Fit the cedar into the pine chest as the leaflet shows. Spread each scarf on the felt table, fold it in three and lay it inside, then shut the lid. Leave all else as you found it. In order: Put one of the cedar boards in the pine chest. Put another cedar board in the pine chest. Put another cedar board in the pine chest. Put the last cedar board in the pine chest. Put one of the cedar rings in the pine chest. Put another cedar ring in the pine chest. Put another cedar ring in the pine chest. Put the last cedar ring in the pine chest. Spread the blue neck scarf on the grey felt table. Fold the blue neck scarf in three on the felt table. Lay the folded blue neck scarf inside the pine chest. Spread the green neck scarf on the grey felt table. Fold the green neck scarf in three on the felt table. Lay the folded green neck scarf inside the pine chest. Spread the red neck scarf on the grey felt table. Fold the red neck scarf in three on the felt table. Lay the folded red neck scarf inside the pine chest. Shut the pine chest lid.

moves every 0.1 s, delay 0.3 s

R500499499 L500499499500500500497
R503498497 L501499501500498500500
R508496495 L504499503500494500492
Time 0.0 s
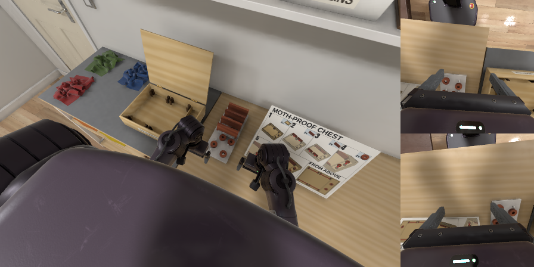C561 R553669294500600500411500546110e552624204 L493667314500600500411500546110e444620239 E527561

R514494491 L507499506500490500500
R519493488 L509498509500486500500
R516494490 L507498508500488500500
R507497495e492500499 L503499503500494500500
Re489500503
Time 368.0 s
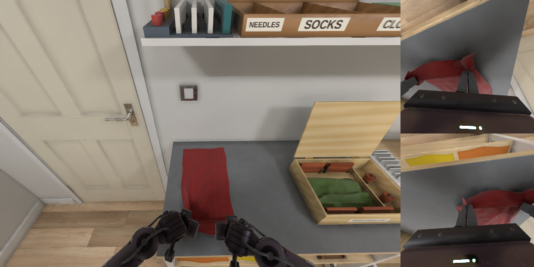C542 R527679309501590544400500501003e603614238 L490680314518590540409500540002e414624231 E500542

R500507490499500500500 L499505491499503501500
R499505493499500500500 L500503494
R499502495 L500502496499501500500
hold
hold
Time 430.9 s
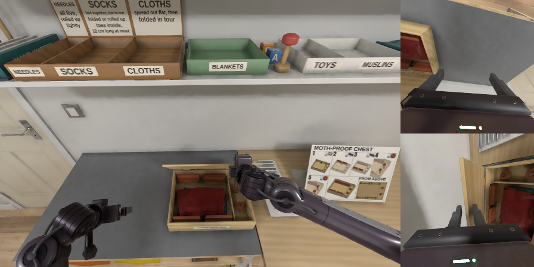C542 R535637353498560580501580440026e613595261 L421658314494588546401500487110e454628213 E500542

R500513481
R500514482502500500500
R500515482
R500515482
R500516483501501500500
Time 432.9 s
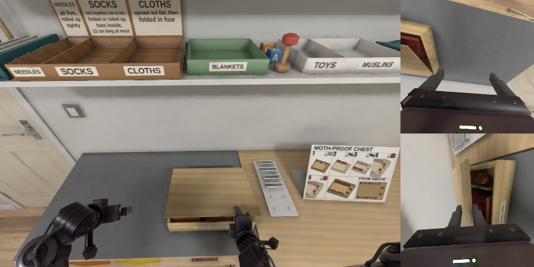C542 R537676322498553585501585447026e605605262 L421658315494588546401500487110e454628213 E500542

R499511496
R500508497
R500506498
hold
R500500499
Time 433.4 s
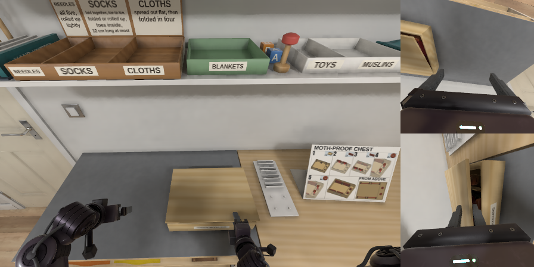C542 R536684320498553585501585447026e602608261 L421657315494588546401500487110e454628214 E500542

hold
hold
R500501499
R500502499
R500504498
R500505498
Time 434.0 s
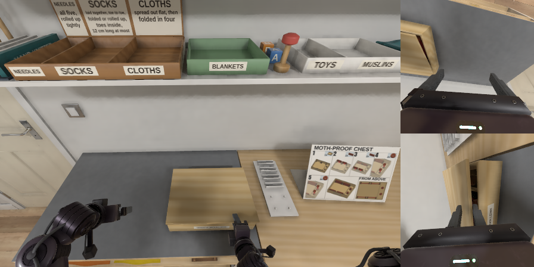C542 R537686320498553584501584447026e602609260 L421657315494588546401500487110e454628214 E500542

R500505498
R499505499
R499506499
R499505499
R500504499
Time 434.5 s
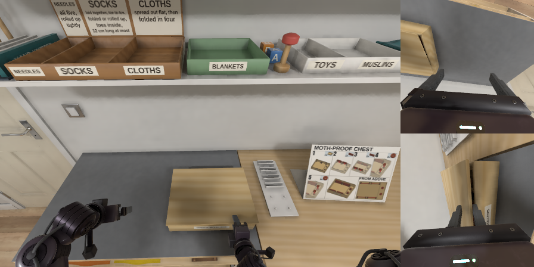C542 R537689319498553584501585447026e601610260 L421657315494588546401500487110e454628214 E500542

R500504499
R500505499
R500504499
R500503499
R500503499
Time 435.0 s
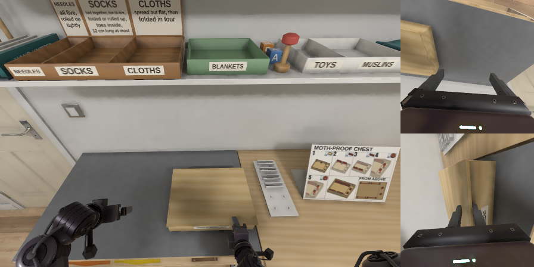C542 R537692319498553584501585447026e599611260 L421657315494588546401500487110e454628214 E500542

R500503499
R499503498
R499502498
hold
hold
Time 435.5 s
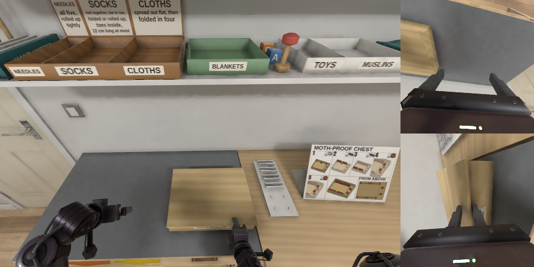C542 R537695319498553585501585447025e598612259 L421657315494588546401500487110e454628214 E500542

hold
R501498496500500500503
R501497493500500500507
R500495490e501499501
R500493488500500500512e501499500
R500492487e502499498
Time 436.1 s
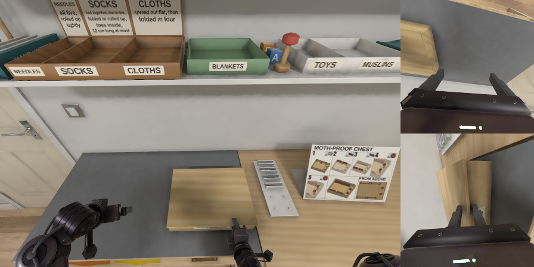C542 R537695318498554584501584446025e598612259 L421657315494588546401500487110e454628214 E500542

R501492486500500500510
R504490488499500500500
R507487489497500500513
R511483492495500500500
R514481493493500500514
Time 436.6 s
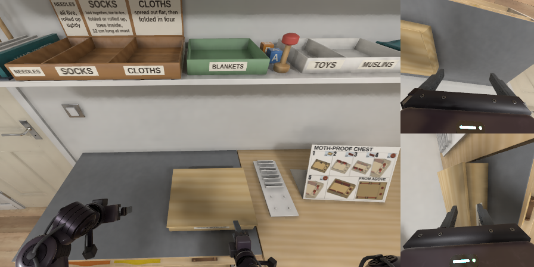C542 R538690311497554584501584446047e601611258 L421657315494588546401500487110e454628214 E500542

R515480494492500500500
R515479494493500500514
R515479494493500500500
R516480495493500500505
R517481497493500500500
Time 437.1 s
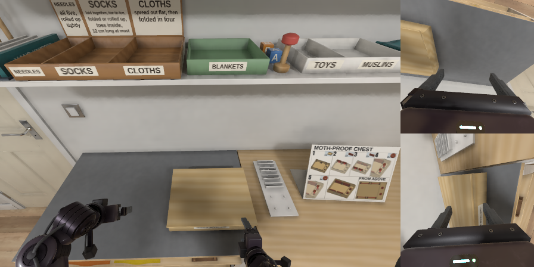C542 R544681308498564577501577436081e610602256 L421657315494588546401500487110e454628214 E500542

R518481499494500500505
R519482500494500500500
R519483501494500500505
R519483502494500500500
R519483501494500500505
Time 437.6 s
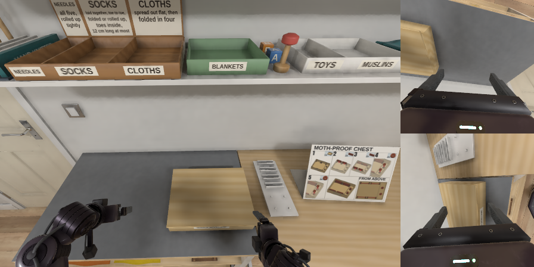C542 R553671307498573568501568427098e623585251 L421657315494588546401500487110e454628214 E500542

R519483501494500500500
R519484500494499500500
R516487500494499499500
R511490499496500499500
R505495499498500500500
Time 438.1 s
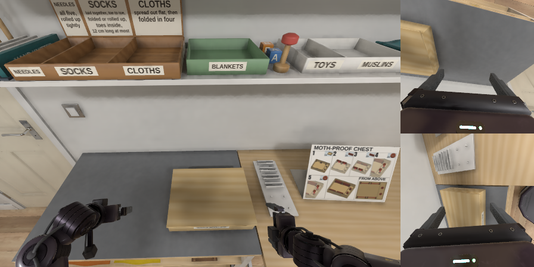C542 R564662308498580560501560420108e630567242 L421657315494588546401500487110e454628214 E500542

R501498499499500500500
hold
hold
hold
hold
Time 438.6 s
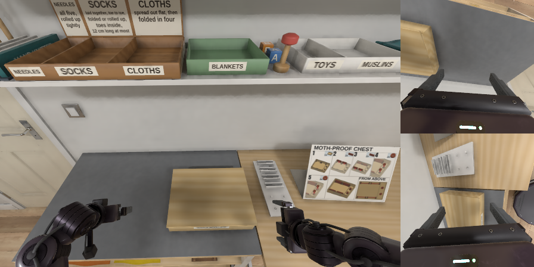C542 R569658308498583556502556417108e631561237 L421657315494588546401500487110e454628214 E500542

R498500498
R497500498
hold
hold
hold
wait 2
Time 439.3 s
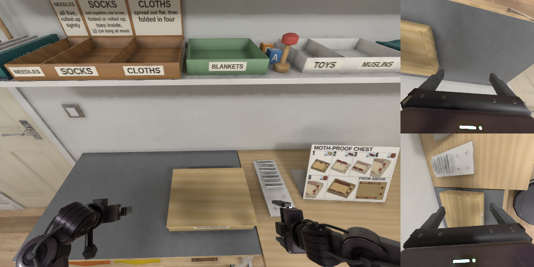C542 R568659308498583556502556417108e631561238 L421657315494588546401500487110e454628214 E500542

hold
hold
hold
hold
hold
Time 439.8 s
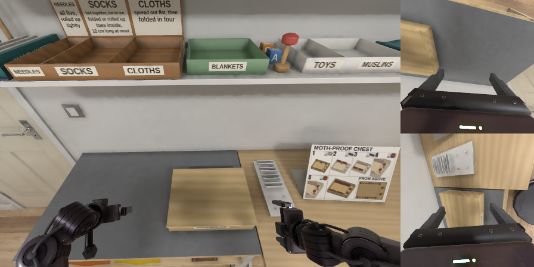C542 R568659308498583556502556417108e631561238 L421657315494588546401500487110e454628214 E500542

hold
hold
hold
hold
hold
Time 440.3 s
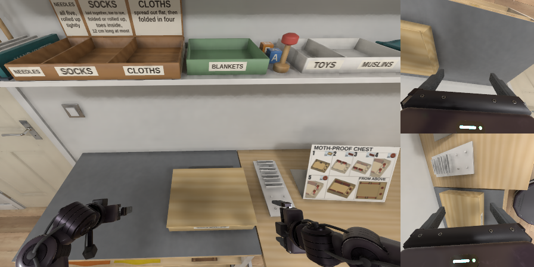C542 R568659308498583556502556417108e631561238 L421657315494588546401500487110e454628214 E500542

done
